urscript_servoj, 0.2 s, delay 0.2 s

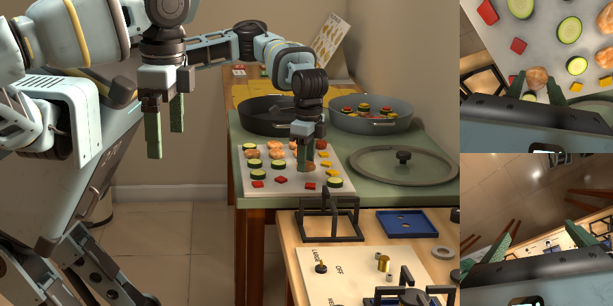R joints 28 118 33 116 -49 102 -140, 339 -366 311, 0 0 -100, 0 100 0, 110. L joints 131 38 -107 99 98 -80 41, 527 191 55, 0 0 -100, 31 95 0, 44. Torso joints 381. Base. Camera 606 -1213 629, -18 91 -36, 98 19 0
servoj([0.4926, 2.0676, 0.5799, 2.0287, -0.8623, 1.7843, -2.4507]) # right
rq_move(0) # right
servoj([2.2921, 0.6635, -1.8619, 1.7258, 1.7186, -1.3954, 0.7098]) # left
rq_move(153) # left
set_torso([0.381])
set_base([0.000, 0.000, 0.0000])

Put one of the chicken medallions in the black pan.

servoj([2.3765, 0.8521, -1.8283, 1.8089, 1.7567, -1.5016, 0.6103]) # left
rq_move(158) # left
set_base([0.000, 0.000, 0.0003])
